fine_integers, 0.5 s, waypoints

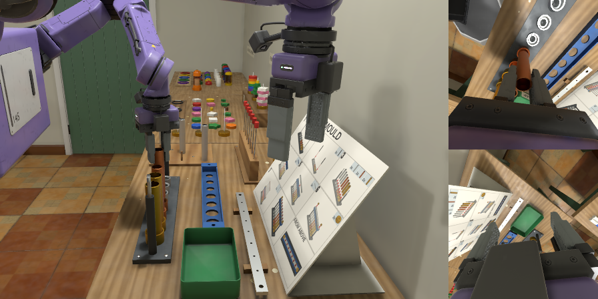R 602 -349 329, 0 0 -100, -77 -64 0, 94. L 403 35 162, 0 0 -100, 96 27 0, 26. Base. Camera 408 -809 498, 17 92 -35, 98 -18 2
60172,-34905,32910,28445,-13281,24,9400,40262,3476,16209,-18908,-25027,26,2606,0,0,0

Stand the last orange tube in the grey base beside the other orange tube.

60119,-34895,32936,28448,-13284,22,9400,40262,3418,15765,-18875,-25074,-19,1503,1,-1,6
